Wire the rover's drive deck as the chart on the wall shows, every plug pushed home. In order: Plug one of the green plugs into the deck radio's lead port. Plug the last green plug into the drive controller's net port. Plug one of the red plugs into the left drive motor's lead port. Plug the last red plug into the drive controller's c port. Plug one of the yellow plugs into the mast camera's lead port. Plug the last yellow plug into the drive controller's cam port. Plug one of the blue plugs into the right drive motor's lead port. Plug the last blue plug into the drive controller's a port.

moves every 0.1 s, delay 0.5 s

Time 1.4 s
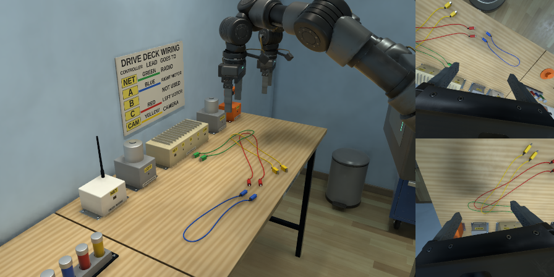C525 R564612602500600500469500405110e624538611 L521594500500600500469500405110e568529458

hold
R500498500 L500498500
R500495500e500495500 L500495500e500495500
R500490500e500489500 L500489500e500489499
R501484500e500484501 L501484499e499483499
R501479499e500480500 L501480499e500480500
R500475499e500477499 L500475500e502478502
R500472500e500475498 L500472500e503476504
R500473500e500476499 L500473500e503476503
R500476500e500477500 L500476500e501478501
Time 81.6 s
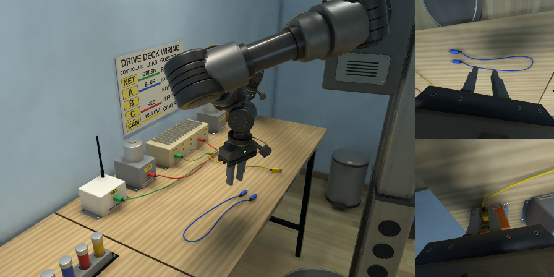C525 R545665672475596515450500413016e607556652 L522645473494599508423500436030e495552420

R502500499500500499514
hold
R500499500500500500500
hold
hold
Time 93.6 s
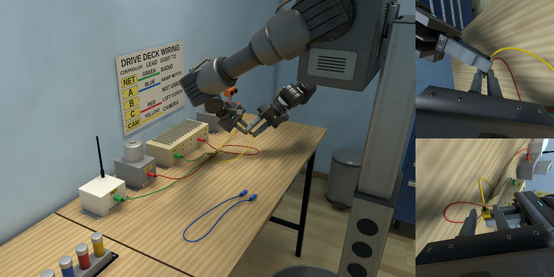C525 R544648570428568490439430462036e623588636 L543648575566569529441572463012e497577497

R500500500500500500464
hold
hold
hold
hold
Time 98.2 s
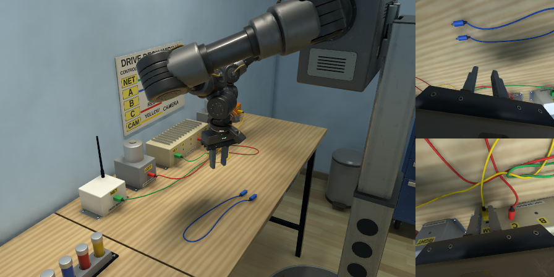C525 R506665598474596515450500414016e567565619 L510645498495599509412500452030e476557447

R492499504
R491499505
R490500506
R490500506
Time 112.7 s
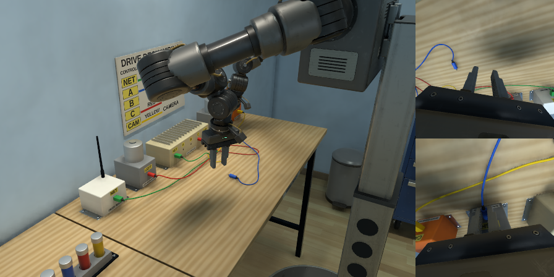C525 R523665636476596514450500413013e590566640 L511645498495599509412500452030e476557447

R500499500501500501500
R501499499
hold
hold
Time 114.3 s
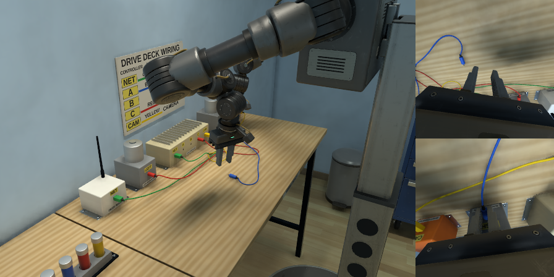C525 R523665636475596515450500414013e592566641 L516648510490598515416500445030e478563462

R555485457499482497500 L499512499e503510489
R556485456499481499500 Le501503495
R553485459499481500500
R549488463500482500500e508496504
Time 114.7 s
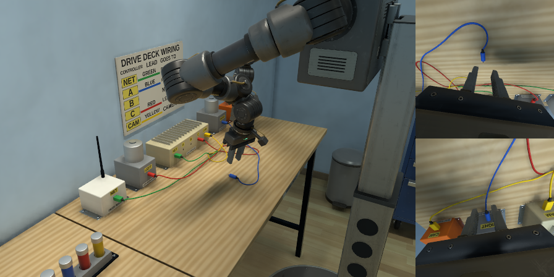C525 R535656629486599508452500412030e595560645 L526656526482596522422500437030e485571481

R537490470500486500500e498492502
R526493478500491500500e495493501
R514496488500495499500
hold
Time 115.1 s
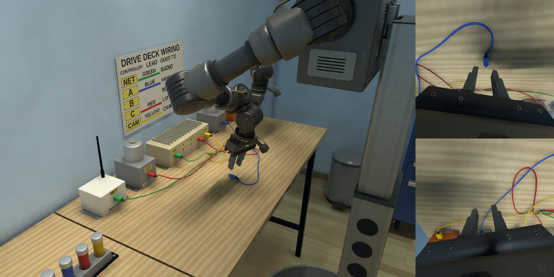C525 R560648610491600503476500403030e606559650 L526662527481595523423500436030e488577478

hold
hold
hold
L500509499
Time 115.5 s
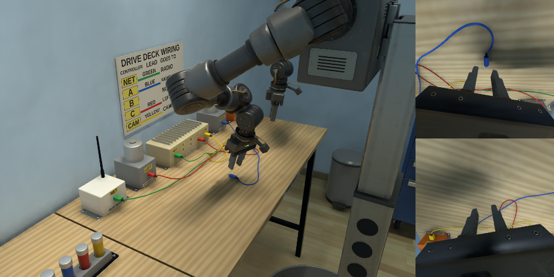C525 R573645600489599501492500400030e605557651 L526662527481595523423500436030e488577478

L499518500
L499522499
L499520500
L500517500
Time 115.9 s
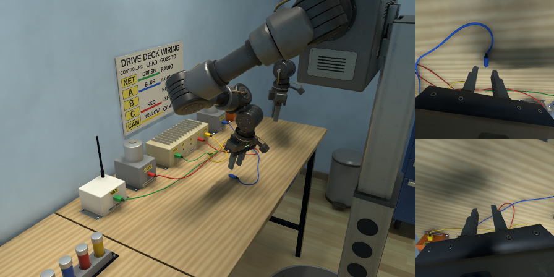C525 R574645599490600501494501400030e605557651 L526662527481595523423500436030e488577478

L501514500500500500500
L501509500
hold
hold
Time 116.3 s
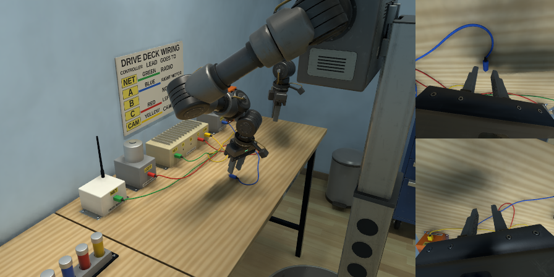C525 R574645599490600501493501400030e605557651 L526669527481596523423500436030e490580475

hold
L500499500500500500470
hold
hold
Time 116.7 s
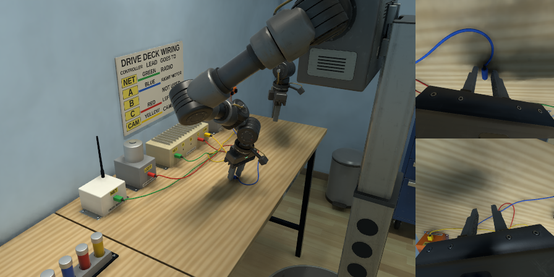C525 R574645599490600501494501400030e605557651 L526674527481596523423500436030e491582474

hold
hold
hold
hold
hold
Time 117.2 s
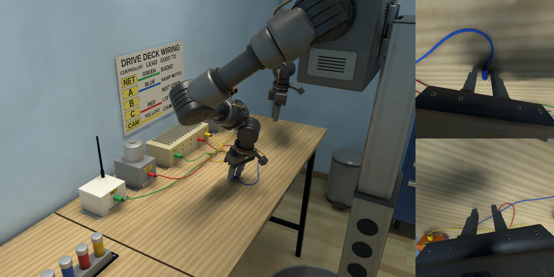C525 R574645599490600501494501400030e605557651 L526674527481596523423500436018e491582473

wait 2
L500492500e497495504
L500478500e495490508
L490469509500497500500e493485514
L475471523500492500500e493482519
L460480535499487500500e494481523
R500500500 L451491543499484500500e497483524
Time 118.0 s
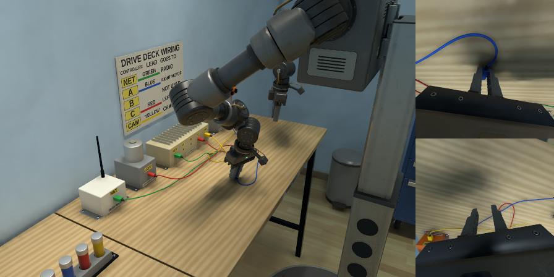C525 R574645599490600501494501400030e605557651 L526673527481596523423500436013e490582474

L449498545500484500500e501487525
L449500545500484501500e504490526
L453501539501487501500e506492524
L460503532501491500500e506494520
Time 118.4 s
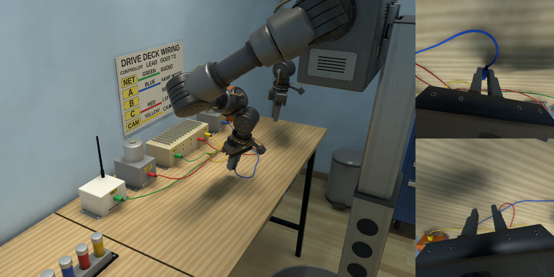C525 R574645599490600501494501400030e605557651 L520663533480595522428501431013e487575480

L467504524501496500500e504495515
L472505518
L480505511500500501500
L491502505
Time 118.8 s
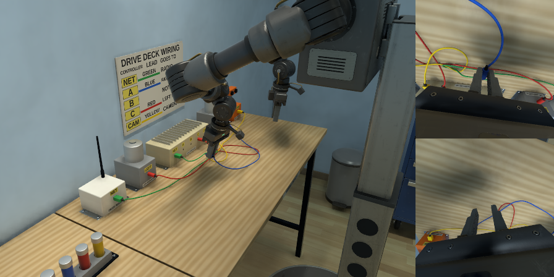C525 R574645599490600501494501400030e604557651 L501662549476596517443500418013e488571488

L498500501
hold
L500500499
hold
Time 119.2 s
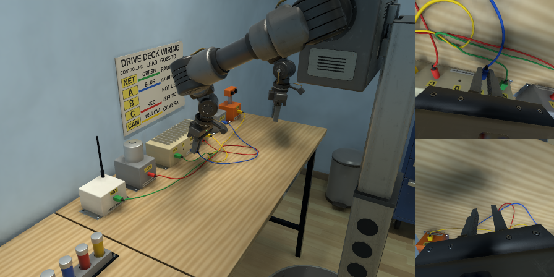C525 R574645599490600501494501400030e604557651 L486664560475596515450500414013e490569496

hold
hold
L500501500
hold
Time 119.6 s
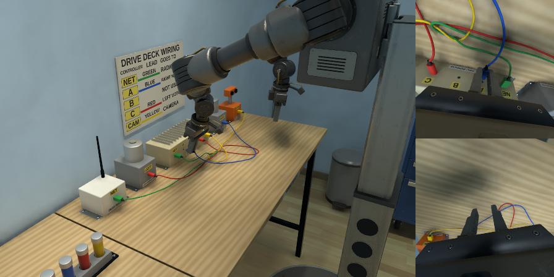C525 R574645599490600501494501400030e604557651 L485664561474595515450500414013e490569496

hold
hold
hold
L498500501
L496500502
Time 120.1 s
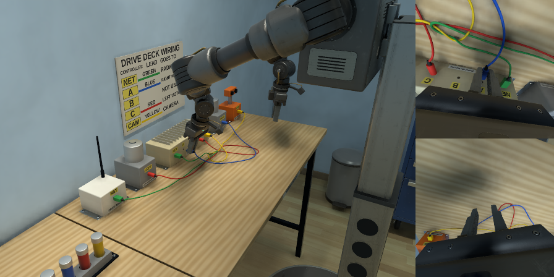C525 R574645599490600501493501400030e604557651 L485664561474595515450500414013e490569496

L495500503
L494500503
L494500503
L495499503
L495500503
L493500504
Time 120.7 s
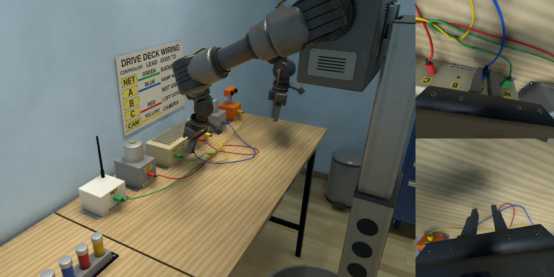C525 R574645599490600501493501400030e604557651 L483664561474596515450500414013e491569497

L492500505
L491500505
L490500506
L490500506
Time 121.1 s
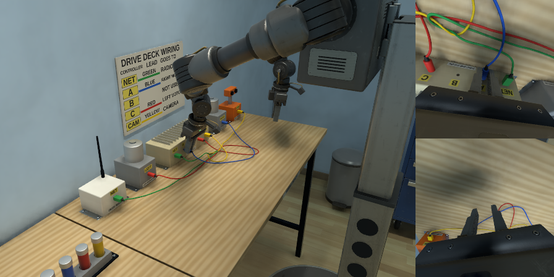C525 R574645599490600501494501400030e604557651 L482664562475596515450500414013e491569498

L489500506
L499501501501500501500
hold
hold
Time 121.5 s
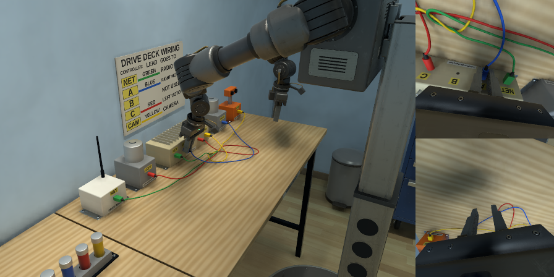C525 R574644598490599501494501400030e604557651 L480664563475596514449500414013e491568499

L499500501
hold
hold
L500500501501500501500
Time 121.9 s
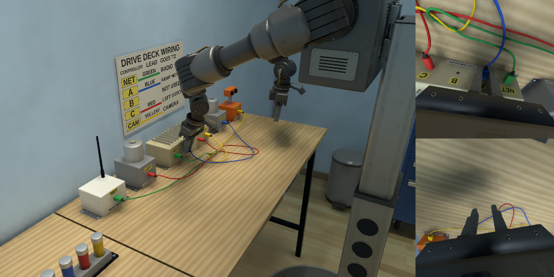C525 R575645598490599501494501400030e605557651 L480664563475596514450500414013e492568499

L501500500
L502500500
hold
hold
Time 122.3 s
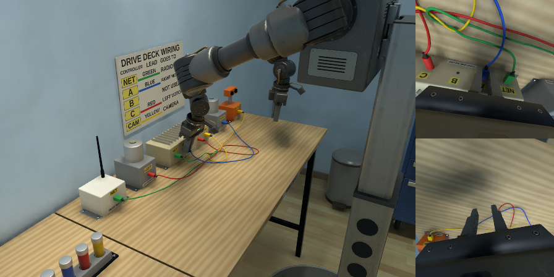C525 R574645599490600501493501400030e604557651 L480664563475596514449500414013e491569499

L502500500500500500522
hold
hold
hold
